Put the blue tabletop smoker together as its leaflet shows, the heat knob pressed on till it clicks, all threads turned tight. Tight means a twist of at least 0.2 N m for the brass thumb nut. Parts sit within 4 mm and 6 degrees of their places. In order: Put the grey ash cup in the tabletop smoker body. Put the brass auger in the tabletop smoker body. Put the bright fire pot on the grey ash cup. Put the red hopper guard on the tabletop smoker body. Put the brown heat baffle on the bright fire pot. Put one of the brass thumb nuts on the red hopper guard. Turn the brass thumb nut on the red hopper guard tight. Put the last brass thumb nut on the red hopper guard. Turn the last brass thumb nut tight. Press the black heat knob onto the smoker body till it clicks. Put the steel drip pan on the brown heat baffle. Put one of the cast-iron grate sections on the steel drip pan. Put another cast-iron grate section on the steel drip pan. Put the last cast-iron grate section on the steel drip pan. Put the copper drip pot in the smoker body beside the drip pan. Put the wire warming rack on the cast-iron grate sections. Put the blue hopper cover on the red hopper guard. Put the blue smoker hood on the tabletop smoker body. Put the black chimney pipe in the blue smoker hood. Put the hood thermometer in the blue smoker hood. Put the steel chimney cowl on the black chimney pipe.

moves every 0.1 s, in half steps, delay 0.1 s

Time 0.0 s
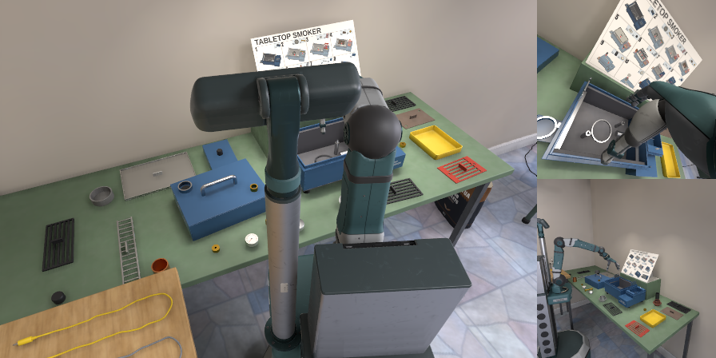C543 R535667497501600500495500600096t515488623i521606624m504606625e543596382

hold
R500496500
R500488500e500488500
R500474500e500472500
R500462500e500460500
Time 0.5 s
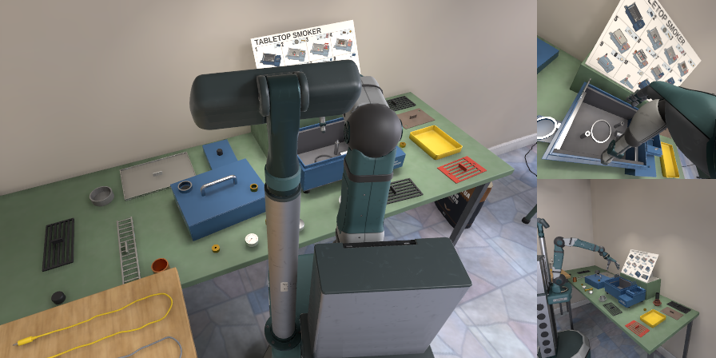C543 R535664497501600500495500600096t515488623i521606624m504606625e543593382

R500454500e500458500
R500448500e499458498
R500452500e499458498
R500458500e500458500
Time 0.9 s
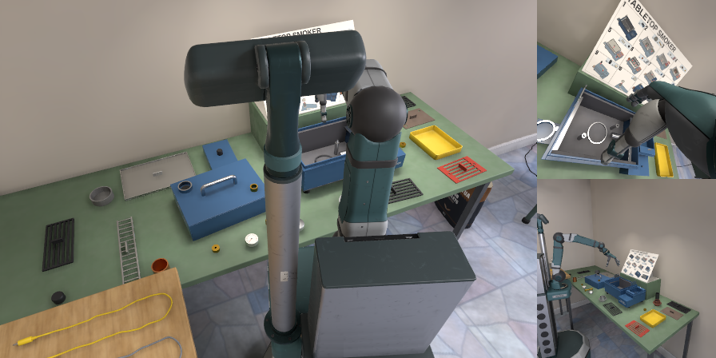C543 R535655497501600500495500600096t515488623i521606624m504606625e543586382

R500460500e500458500
R500458500e500458500
R500458500e500458500
R500458500e500458500
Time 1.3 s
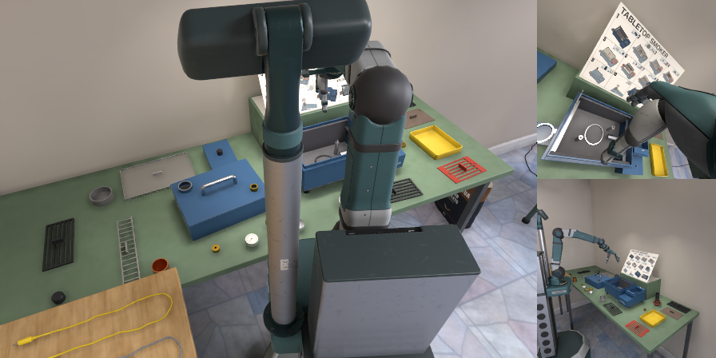C543 R535646497501600500495500600096t515488623i521606624m504606625e543577382

R500458500e500458500
R502458499e500458500
R502460499e500458500
R500460500e500458500
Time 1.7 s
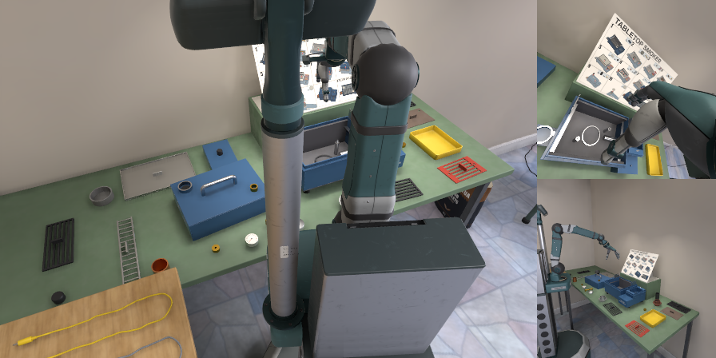C543 R535637497501600500495500600096t515488623i521606624m504606625e543568382

R500458500e500458500
R500460500e501458502
R500470500e501458504
R500486500e501474504
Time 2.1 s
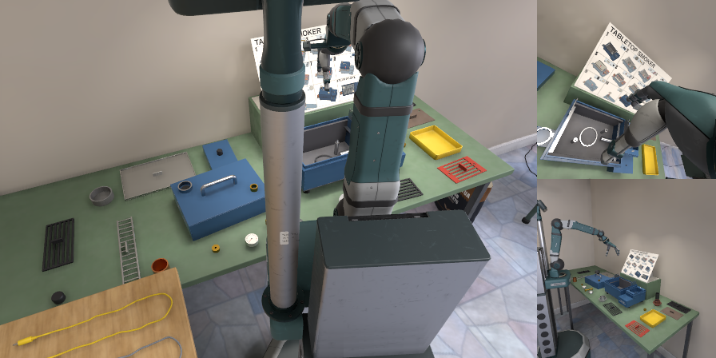C543 R535627497501600500495500600096t515488623i521606624m504606625e543556382

hold
R500500500
hold
hold
hold
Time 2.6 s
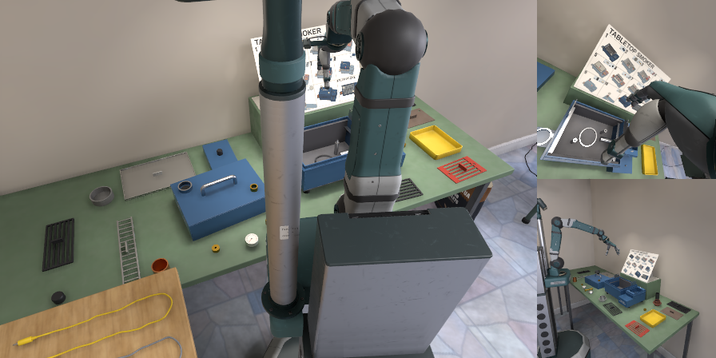C543 R535627497501600500495500600096t515488623i521606624m504606625e543555382

R487518497500498500500
R474542494500494500500
R463560491500492500500
R456570489500490500500
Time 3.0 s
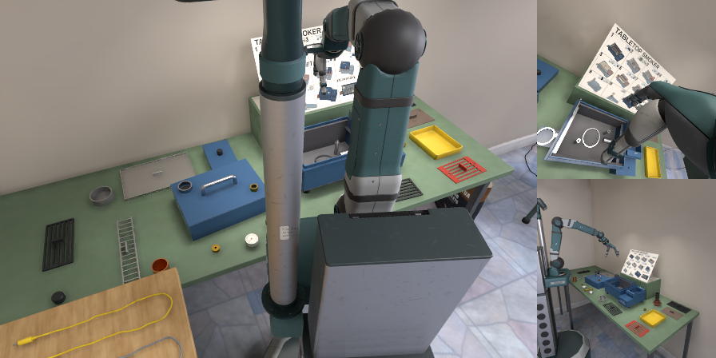C543 R532633496501600500492500600096t515488623i521606624m504606625e543555383

R449578488500490500500
R448582489500488500500
R445584487501488502500
R445584487501488502500
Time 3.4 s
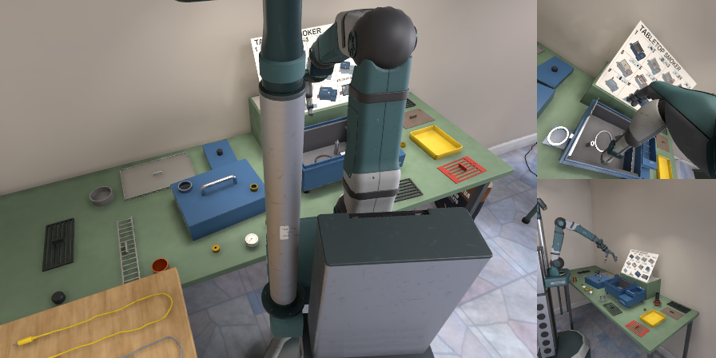C543 R521650494501600500484500599096t515488623i521606624m504606625e542556388

R445584487501488502500
R443584488501488502500
R445580487501488502500
R451574488500490500500
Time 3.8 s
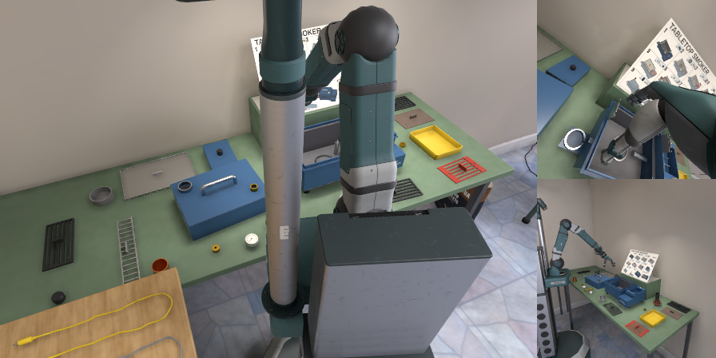C543 R510669491500600500475500597096t515488623i521606624m504606625e538559397

R458564490500492500500
R465550491501494502500
R480528493501496502500
R493510496500498500500
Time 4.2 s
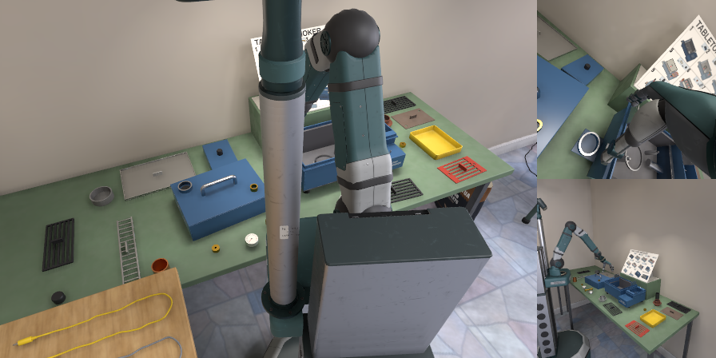C543 R502681489500600500470500595096t515488623i521606624m504606625e533563406

hold
hold
hold
B502500506
R500498500 B506500515
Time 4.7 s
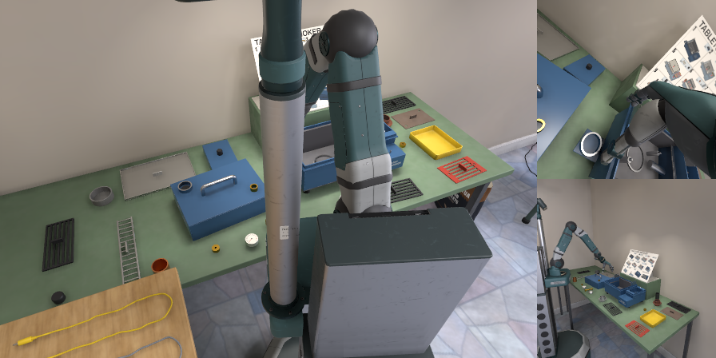C543 R502682489500600500469500595096t515488623i521606624m504606625e532563407

B511500527
R498500501 B515500538
R498500501 B519501548
B522501556
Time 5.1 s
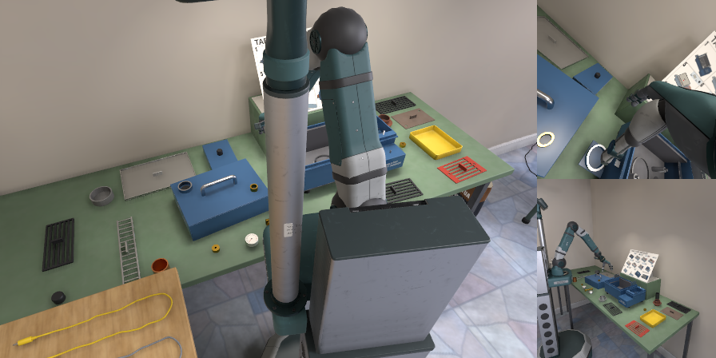C543 R486682489500600500459500591096t515488623i521606624m504606625e526563411

B525501563
B527502569
R498500501 B529502575
R498500499 B531502577
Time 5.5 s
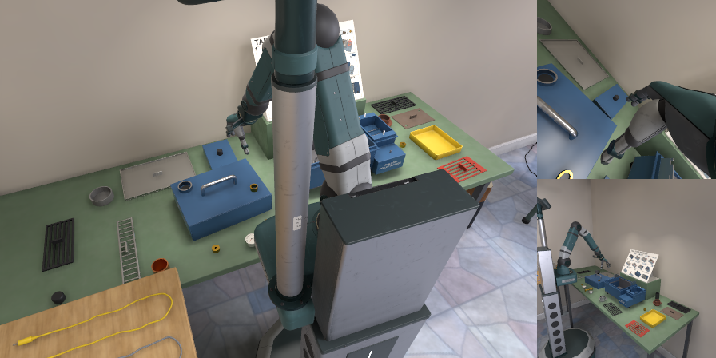C543 R462682487500600500443500582096t515488623i521606624m504606625e517563416

B532502578
B532502580
B531503579
B529502575
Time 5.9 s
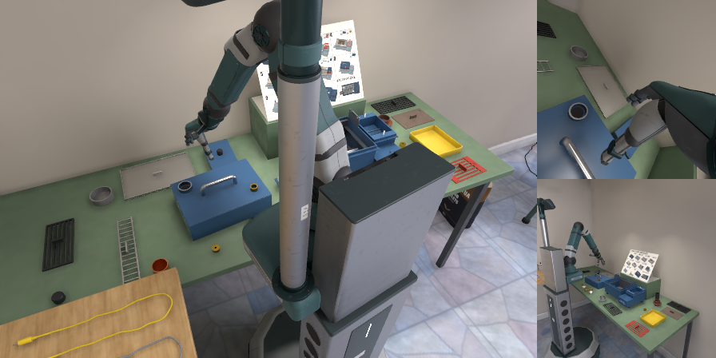C543 R431682477500600500425500567096t515488623i521606624m504606625e501563422

B527502568
B525502563
B523502557
R500500500 B519501547
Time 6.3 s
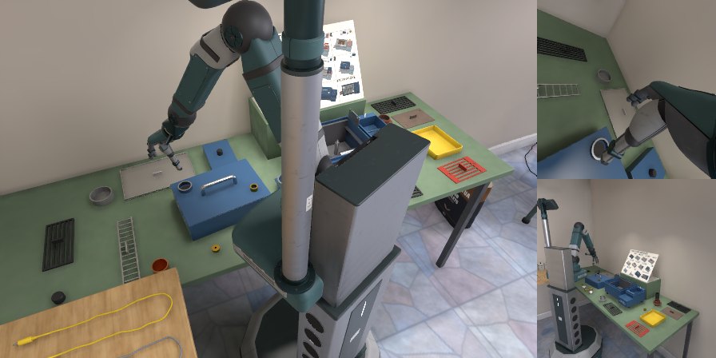C543 R407682463500600500413500550096t515488623i521606624m504606625e486563423

B515501537
B511501527
B507501517
R502500501
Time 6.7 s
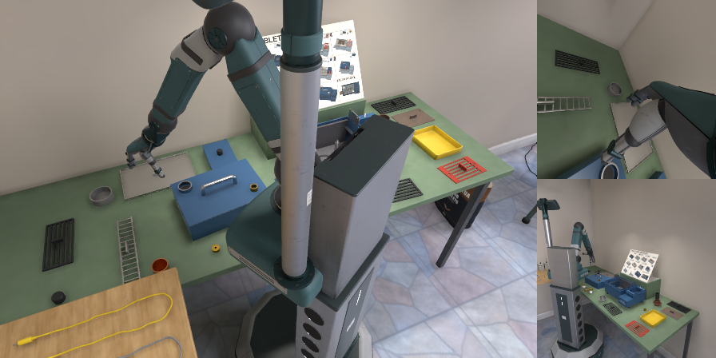C543 R396682454500600500409500541096t515488623i521606624m504606625e478563422

hold
hold
hold
R496502501t500501500i500499500m500499500
